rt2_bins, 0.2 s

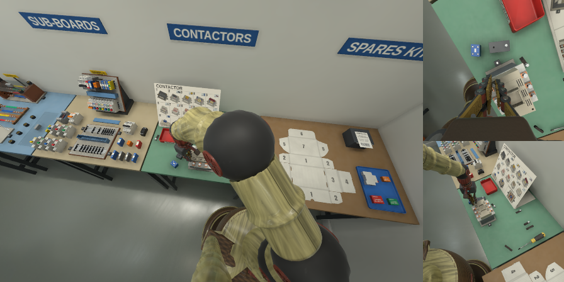R 276 482 131, 0 0 -100, 99 -12 0, 8. Camera 33 226 933, 43 20 -88, 43 -90 0

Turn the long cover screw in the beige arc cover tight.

0 130 127 128 129 127 38 242
